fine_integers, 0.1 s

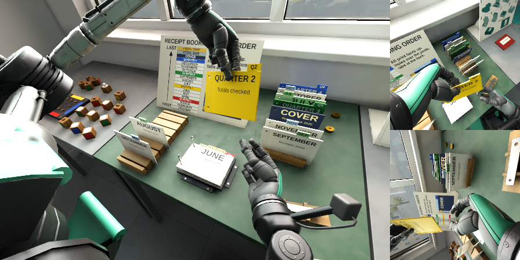R 417 152 912, 48 84 25, 68 -17 -71, 17, tips 15 31 124, 24 63 125, 6 63 125, -10 40 66, -21 39 60. L 493 243 1033, -40 -44 -80, -91 10 40, 0, tips 15 -40 124, 24 -52 126, 6 -53 125, -10 -42 56, -22 -42 51. Base. Head 38 36. Camera 152 54 1239, 52 50 -70, 60 -79 -12
41740,15245,91212,-13909,-1618,-10599,1737,1503,3066,12411,2388,6330,12536,646,6276,12506,-971,4037,6585,-2108,3893,5976,49268,24275,103272,17658,-17768,371,0,1491,-4028,12398,2396,-5244,12556,634,-5321,12464,-966,-4204,5584,-2192,-4179,5077,0,0,0,6628,6232

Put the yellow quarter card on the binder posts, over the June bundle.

42813,14395,93127,-12760,-2921,-11552,1886,1511,3039,12410,2387,6430,12536,645,6343,12506,-975,4029,6527,-2084,3884,5979,49268,24284,103282,17659,-17768,368,8,1788,-6207,11458,2110,-4174,12028,539,-4337,11962,-976,-4222,5569,-2161,-4180,5068,-3,0,-1,6624,6226
